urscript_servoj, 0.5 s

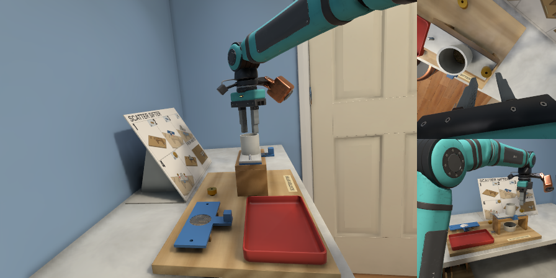R joints 2 11 85 0 84 79, 769 -28 176, 0 0 -100, 99 15 0, 38. Camera 162 400 279, 90 -41 -16, -43 -90 -10
servoj([0.0399, 0.1874, 1.4882, 0.0034, 1.4634, 1.3843])
rq_move(166)

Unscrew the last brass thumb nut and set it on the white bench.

servoj([0.0394, 0.1890, 1.5153, 0.0022, 1.4341, 1.3825])
